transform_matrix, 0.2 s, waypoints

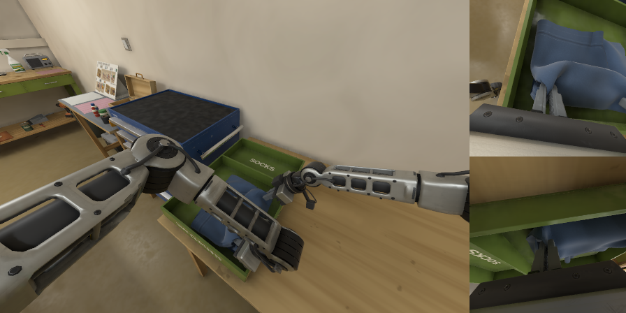R 486 -125 862, 23 50 -83, -89 45 3, 4. L 326 -16 862, 40 39 -83, 80 -59 11, 8. Base. Head 0 40. Camera 125 0 1367, 76 0 -65, 0 -100 0
right matrix: -0.391 -0.892 0.229 0.486 -0.737 0.452 0.503 -0.125 -0.552 0.028 -0.833 0.862; gripper: 0.004
left matrix: 0.452 0.797 0.401 0.326 0.704 -0.595 0.388 -0.016 0.548 0.107 -0.830 0.862; gripper: 0.008
base: 0.000 0.000 0.000
head: 0.000 0.702

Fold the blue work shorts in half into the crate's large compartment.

right matrix: -0.394 -0.887 0.240 0.484 -0.738 0.461 0.493 -0.127 -0.548 0.017 -0.836 0.856; gripper: 0.000
left matrix: 0.452 0.796 0.403 0.326 0.704 -0.596 0.387 -0.018 0.548 0.109 -0.830 0.856; gripper: 0.006
